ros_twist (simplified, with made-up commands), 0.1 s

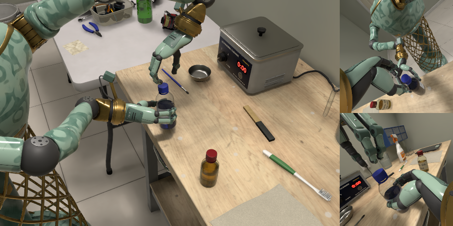R 403 232 74, 37 86 -35, 92 -39 -1, 39, tips 7 12 104, 18 62 105, 3 65 105. L 401 244 170, 0 0 -100, 50 87 0, 38, tips 13 -14 104, 21 -64 105, 5 -64 105. Camera 630 -376 675, -24 68 -69, 94 33 0

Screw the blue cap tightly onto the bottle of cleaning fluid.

right_twist: {linear: {x: 0.085, y: -0.110, z: 0.027}, angular: {x: 0.02, y: 0.01, z: -0.53}}
right_gripper: {position: 0.024}
right_thumb: {thumb_x: 0.016, thumb_y: 0.002, thumb_z: 0.008}
right_index: {index_x: 0.000, index_y: 0.000, index_z: 0.000}
right_middle: {middle_x: 0.000, middle_y: 0.000, middle_z: 0.000}
left_twist: {linear: {x: -0.033, y: 0.100, z: 0.040}, angular: {x: 0.00, y: 0.00, z: 1.48}}
left_gripper: {position: 0.038}
left_thumb: {thumb_x: 0.000, thumb_y: 0.000, thumb_z: 0.000}
left_index: {index_x: 0.000, index_y: 0.000, index_z: 0.000}
left_middle: {middle_x: 0.000, middle_y: 0.000, middle_z: 0.000}
